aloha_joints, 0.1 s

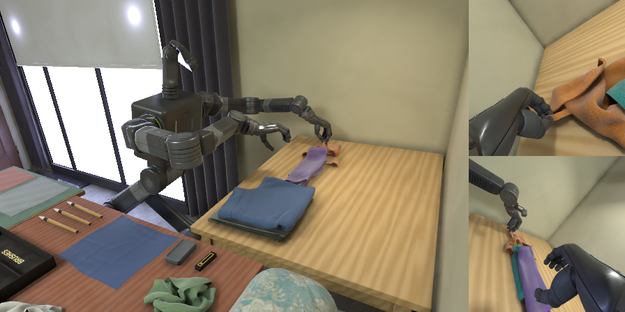R joints 105 26 -92 118 -145 51 -110, 494 100 932, 33 34 -88, 62 63 47, 50, tips 15 14 124, 21 79 125, 4 79 125, -12 80 121, -27 81 109. L joints 61 66 -44 92 48 -66 42, 594 475 815, 8 3 -100, -93 -35 -9, 0, tips 17 -46 122, 22 -58 126, 5 -54 124, -12 -50 122, -28 -52 109. Torso joints 171. Base. Camera 915 -1047 1413, -44 81 -40, 89 45 -7
[1.058, 1.159, -0.764, 1.598, 0.839, -1.154, 0.740, 0.00, 0.017, -0.046, 0.122, 0.022, -0.058, 0.126, 0.005, -0.054, 0.124, -0.012, -0.050, 0.122, -0.028, -0.052, 0.109, 1.827, 0.447, -1.599, 2.058, -2.538, 0.887, -1.913, 0.52, 0.015, 0.014, 0.124, 0.021, 0.079, 0.125, 0.004, 0.079, 0.125, -0.012, 0.080, 0.121, -0.027, 0.081, 0.109, 0.171, 0.000, 0.000, 0.000]

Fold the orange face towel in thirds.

[1.103, 1.195, -0.737, 1.562, 0.966, -1.173, 0.580, 0.00, 0.021, -0.079, 0.100, 0.019, -0.032, 0.114, 0.005, -0.044, 0.119, -0.012, -0.050, 0.122, -0.028, -0.052, 0.109, 1.827, 0.448, -1.599, 2.057, -2.538, 0.886, -1.913, 0.52, 0.015, 0.014, 0.124, 0.021, 0.079, 0.125, 0.004, 0.079, 0.125, -0.012, 0.080, 0.121, -0.027, 0.081, 0.109, 0.171, 0.000, 0.000, 0.000]
